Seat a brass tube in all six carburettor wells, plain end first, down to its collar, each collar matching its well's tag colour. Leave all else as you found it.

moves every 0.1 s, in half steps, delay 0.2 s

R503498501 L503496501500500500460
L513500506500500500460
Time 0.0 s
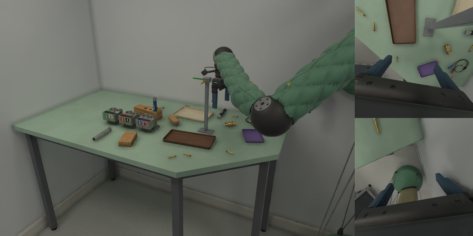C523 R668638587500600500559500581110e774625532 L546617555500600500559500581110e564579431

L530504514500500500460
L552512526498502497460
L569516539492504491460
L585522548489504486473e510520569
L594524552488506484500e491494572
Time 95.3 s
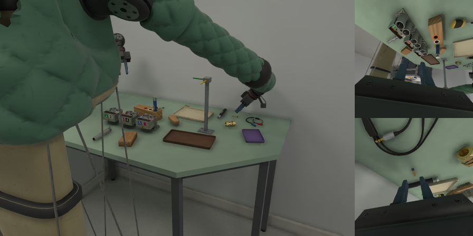C523 R582655626451581532445500417031e565564496 L419602641520575438595500531030e311556592

hold
R498512497500502500494
R495526496
R492534495500502500493
R495526496500502500493
R495518496
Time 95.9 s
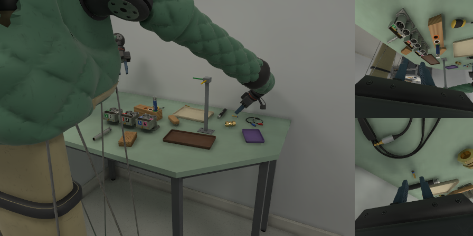C523 R582658626451581533444500417027e564565497 L419602641520575438595500531030e311556592

R500508496
R498502497
hold
hold
R498496497502500499493
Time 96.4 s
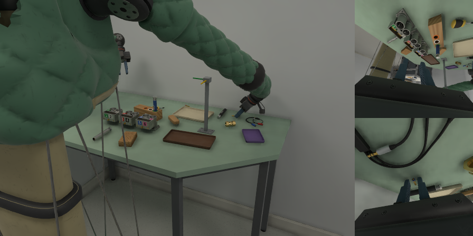C523 R582663626451581533443500418020e561567500 L419602641520575438595500531030e311556592

hold
R498496497500500500500
R499496498500500500495
hold
R498496497500500500497
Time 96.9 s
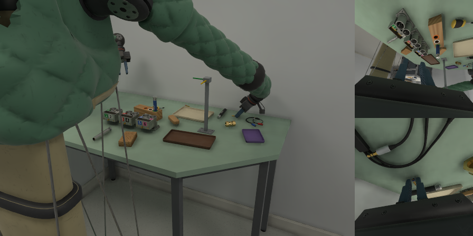C523 R581663626451581533444500417007e561568499 L419602641520575438595500531030e311556592

hold
hold
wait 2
R498476497
R498454497498498497500
R501426497496494490500
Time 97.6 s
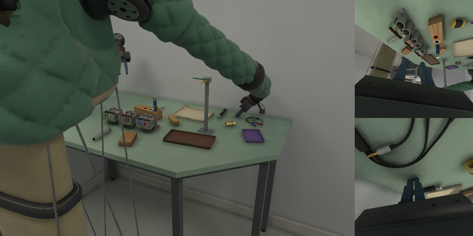C523 R582663626451581533444500417006e561567500 L419602641520575438595500531030e311556592

R501408497493490485500e526454512
R501394497489486483500e529438520
R499388498488482481500
R497384499489480479500
R493388500490480476500
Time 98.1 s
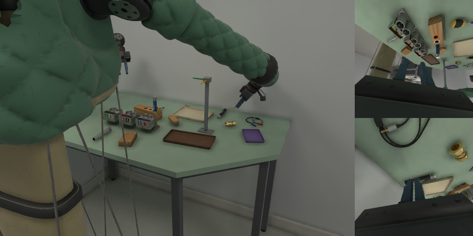C523 R582646626457586526449501414006e571558494 L419602641520575438595500531030e311556592

R473396498488480474500
R450416496489480471500e506450532
R421444498492478472500
R404472497493480474500
R389492497494480475500
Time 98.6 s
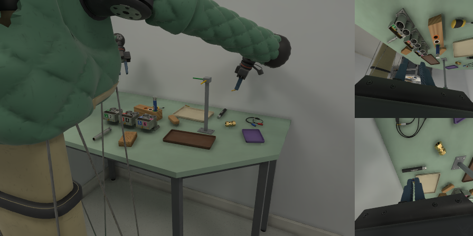C523 R577620625474596511465502406006e579543493 L419602641520575438595500531030e311556592

R392496497495482477500e474498545
R388496495497482476500e472498549
R391496495498482475500e468502551
R388498495498482475500e465504553
R391496495500482477500e461504558
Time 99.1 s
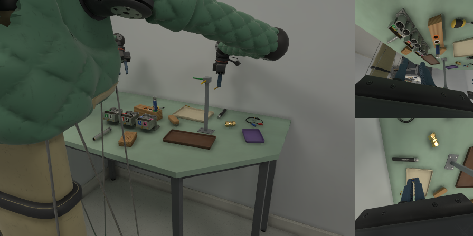C523 R548617625497600504484504401006e577539500 L419602641520575438595500531030e311556592

R391496495501482476500e459504559
R391498493501482476500e456506558
R394498486502482477500e455508557
R395496479502480477500e456506551
R399498464504480476500e461506543
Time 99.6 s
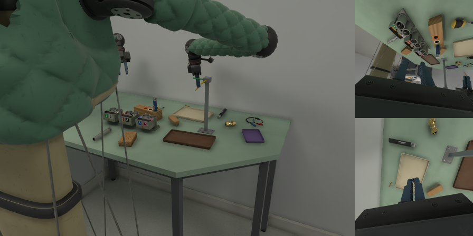C523 R523617624517598506499506400006e571539509 L419602641520575438595500531030e311556592

R400498454506480475500e463508540
R406498448507482477500e466510536
R405498444507482477500e462510538
R411498445507482477500e461512536
R407498443509480477500e455512540
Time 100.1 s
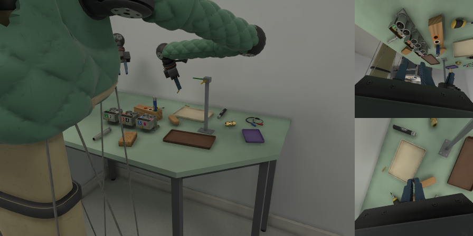C523 R494617614537592516519509402006e562540519 L419602641520575438595500531030e311556592

R407498443509482477500e453516539
R408498444511482479500e447514543
R407500443512480478500e442514546
R410500443512480478500e437516547
R411510445514478477500e432522545
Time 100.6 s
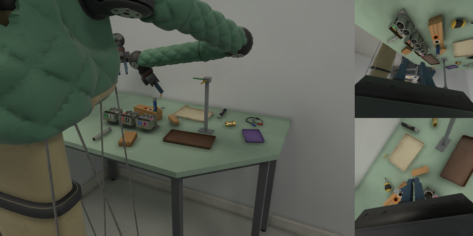C523 R470617600550581531537512408006e551542529 L419602641520575438595500531030e312556592

R422526452517478478500e430526539
R447550465516480480500e440526528
R472568478513484483500e452528518
R492564491510490489500e468526509
R498548497504494495500
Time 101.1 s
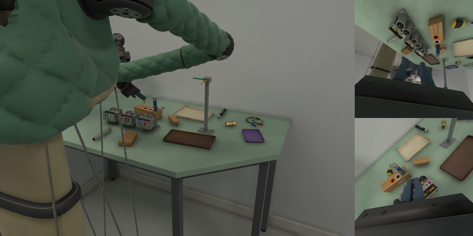C523 R452623590556566549555514418006e538547537 L419602641520575438595500531030e312556592

R502524499502498499500
hold
R500498496
hold
hold
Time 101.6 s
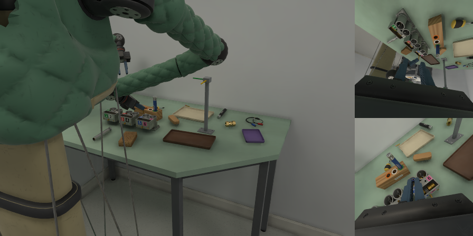C523 R451634589557561555560514421006e533552537 L419602641520575438595500531030e312556592

hold
hold
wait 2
R501518497
R501536497
R501534497e487516499
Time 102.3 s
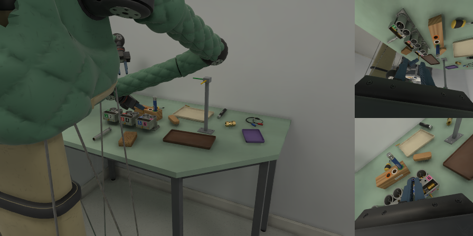C523 R451635589557561555560515421006e533552537 L419602641520575438595500531030e312556592

R502514499
R502504496
R503502493497500499500
R501498497487500491500
R498498504478500483500
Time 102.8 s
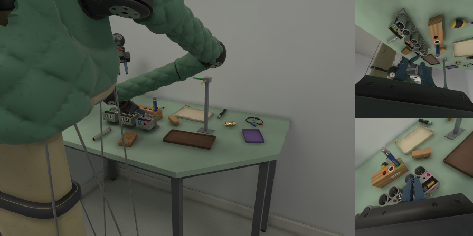C523 R451640589557561554560514421006e532555537 L419602641520575438595500531030e312556592

R495498503482500486500
R496498500
R499500498
hold
hold
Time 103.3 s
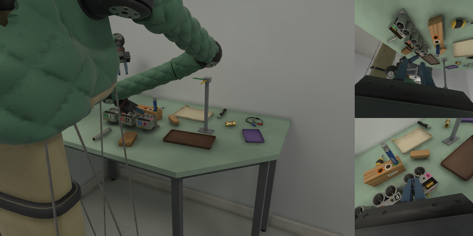C523 R450641589563562547560500420006e528554539 L419602641520575438595500531030e312556592

R501498497
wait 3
R501498497
R501502497
R502504496e493498504
R502506496
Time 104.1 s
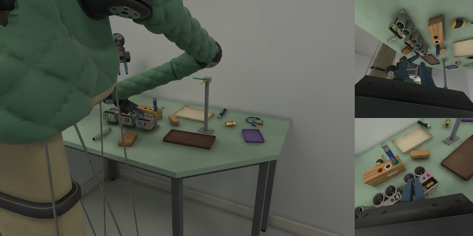C523 R450641589563562547560500420006e528555539 L419602641520575438595500531030e312556592

R501506497498500504500
R501508497494500509500
R501506497487500517500
R500504496482500523500
R500504496478500528500e537496479
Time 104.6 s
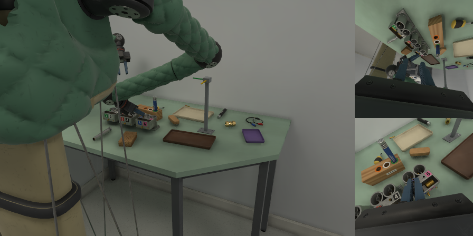C523 R450643589560566545560500420006e530555538 L419602641520575438595500531030e312556592

R500504496477500531500
R501504497478500533500
R500504496477500531500
R500504496477500531500e531500478
R501504497477500531500
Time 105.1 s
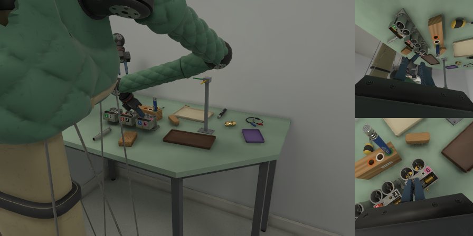C523 R450645589543584532560500420007e538555532 L419602641520575438595500531030e312556592

R501502497479500530500
R501502497477500531500
R501502497480500529500
R501504497483500525500
R501504497489500516514
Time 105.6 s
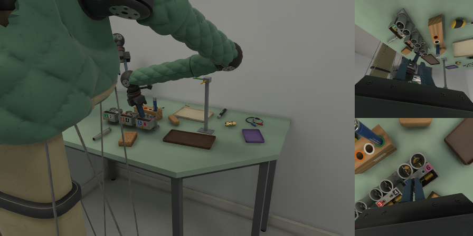C523 R450646589518597513560500420007e547555525 L419602641520575438595500531030e312556592

Re498500501
R501498497498500501500
hold
hold
hold
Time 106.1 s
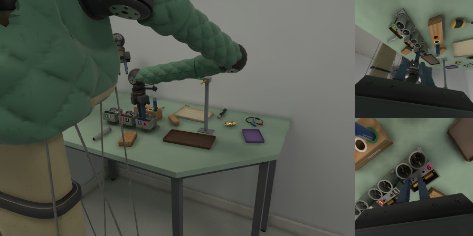C523 R450647589506600504560500420021e549556522 L419602641520575438595500531030e312556592

R504476495500500500510 L520502502
R510456489 L541510509500496500500
R527442476 L567520517500486500500
R543442456500498500500e548466475 L584526521500476500500e577516513
R562452437e564466455 L600530524499466498500e583520512
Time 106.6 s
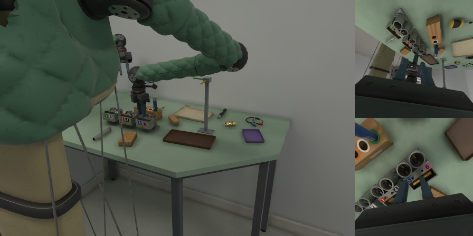C523 R451642588506600504560500420031e553553521 L424604643522575438594500533030e318558593

R574466425e569472440 L602530528499462498500
R583476417e572476426 L608532529499458498500
R579478419500498500500e568474424 L605530528500460500500
R579478419e567472418 L606532530501458497500
R579478419e563470416 L605534531501458497500
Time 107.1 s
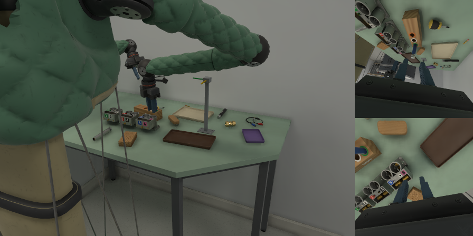C523 R468632571506600505561500421031e572545504 L450613651540574446580501560030e335563594

R579480419e561466412 L605534531501458497500
R581480418 L607534532501458497500
R581478418 L607534532501458497500
R579478419500498500500 L605532531501458497500
R579478419e545454399 L606534530501458497500
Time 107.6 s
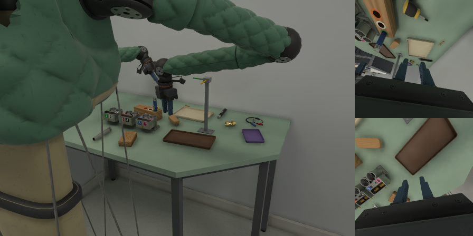C523 R487628553505600505562501421031e585538484 L474621658556573461557500582030e350567593

R579478419499498498500 L602534530501460497500
R577478423 L594530529501462497500
R576480422 L585526527501466497500
R570480427 L565518521502478499500
R563482435 L545512514502490499500
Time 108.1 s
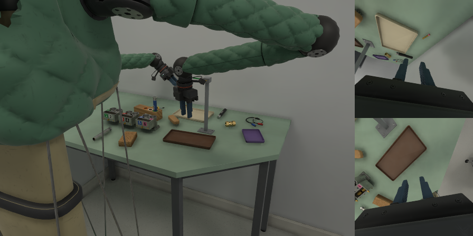C523 R508623532506600505563501422031e597527454 L501630666568571482526501597030e372570590

R546484450498498501500e508464431 L520504509
R533488463
R516492480
hold
hold
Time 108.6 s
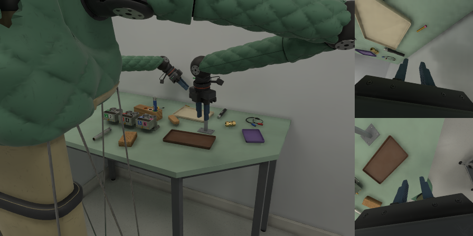C523 R523619518505600505563501423031e601517431 L512634670570571488516500599030e384569588

hold
hold
L498494497
hold
R497496499
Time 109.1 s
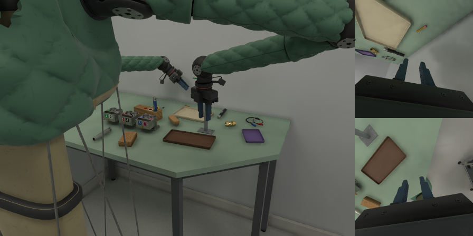C523 R524619517505600504563500423031e601517429 L512634670570571489516500599030e384569588

R496496500
R494496502
R494496502
hold
hold
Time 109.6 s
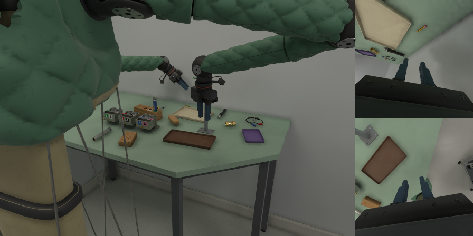C523 R524619517505600504563500423031e601517429 L512634670570571489516500599030e384569588

hold
R496500498 L496498498
R496510498e499514510 L496508498e529498501
R497528499e501532509 L496524498e529516501
R497544499e499546510 L497542499e531532500
R497552499e499552510 L499552498e536538497
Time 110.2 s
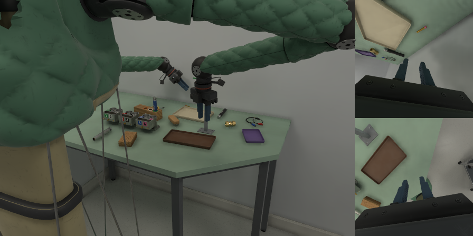C523 R523621517505600504563500423031e601520430 L512637670570571489516500599030e384571589

R499554498e499554510 L499552498e536540494
R499550498e500552507 L496546498e532540494
R496542498e500548507 L496540498e528538496
R496536498e500546507 L494534499e526536500
R496524498e500538504 L496522498e524528501
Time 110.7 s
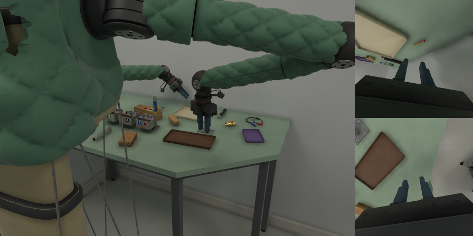C523 R524635517505600504563500423031e601532430 L512651670570571489516500599030e384584588

hold
hold
hold
hold
hold
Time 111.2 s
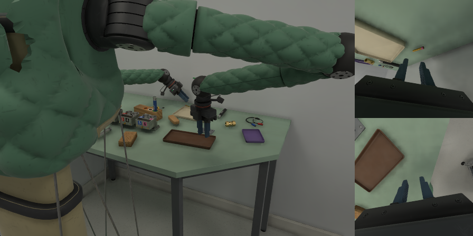C523 R523638517505600504563500423031e601537430 L512654670570571489516500599030e383588589

L502516506500500500497
L504532510500502500496
L503538505
L498530501
L493520497
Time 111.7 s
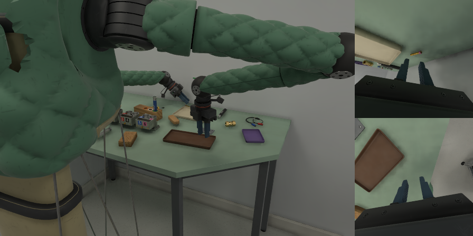C523 R524638517505600504563500423031e601537430 L513659671570571488517501599026e388588588

L493508497
L493500497502500499500
hold
L498496497
L498496497500500500493
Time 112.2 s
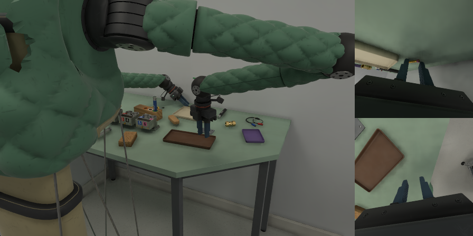C523 R523638517505600504563500423031e601537430 L512663671570570488517500599026e392588586

hold
hold
L498496497500500500493
hold
L498496497500500500496
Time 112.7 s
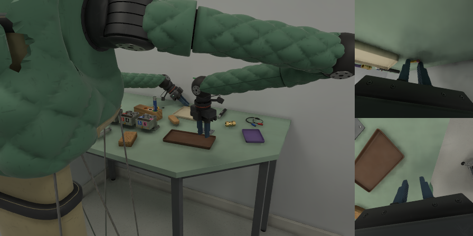C523 R524638517505600504563500423031e601537430 L512663671570571488517500599013e392588587

hold
L496496498500500500497
hold
hold
hold
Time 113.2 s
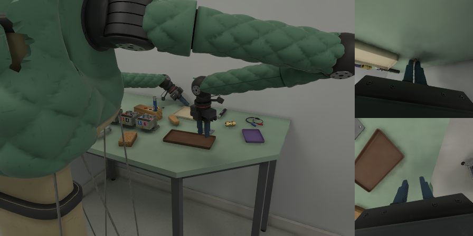C523 R524638517505600504563500423031e601537430 L513663671570571488517500598005e393588587

hold
L483494496500496500500
L469492496500492500500
L457494496502492499500
L460498497502494499513
L475498497
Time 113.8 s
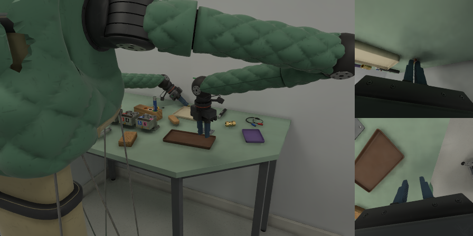C523 R524639517505600504563500423031e601537430 L509663671570571490514500599005e384591587

L489498497499498498500
hold
L496494498499500503508
L492478498502500511500
L486462500502500518504
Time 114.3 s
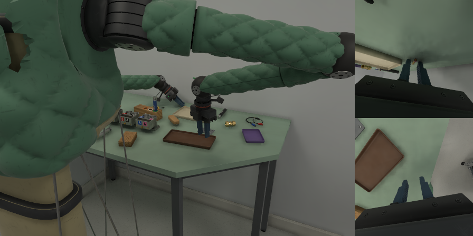C523 R524638517505600504563500423031e601537430 L505663671570570492512500599025e380593587

L479456501504500521500e504458528
L481464500503500519500
L487476501
L494488499500500504500
hold
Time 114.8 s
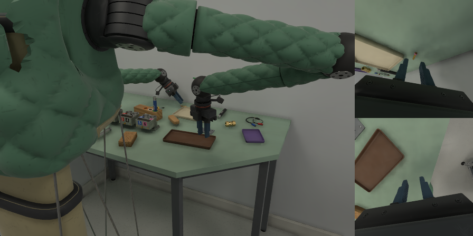C523 R523638517505600504563500423031e601537430 L502656671559580494511500599030e375586592

hold
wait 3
L496496498
L494496499
hold
hold
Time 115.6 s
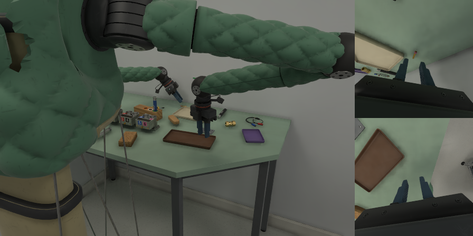C523 R523638517505600504563500423031e601537430 L502656671558581494512500599030e375586592

hold
L499510498500502500494
L502526499500504500500
L501532497500502500493
L499526498500500500496
